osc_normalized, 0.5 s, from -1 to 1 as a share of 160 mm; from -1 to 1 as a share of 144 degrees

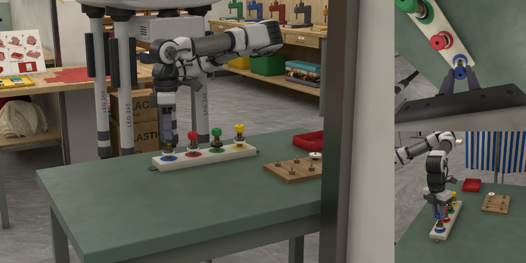R 595 -223 96, 0 0 -100, 90 -43 0, 27. Base. Camera 1895 -847 500, -84 46 -27, 49 87 -3

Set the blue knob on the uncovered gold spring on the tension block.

[-0.006, -0.003, -0.027, 0.000, 0.000, 0.000, 0.72, 0.000, 0.000, 0.000]
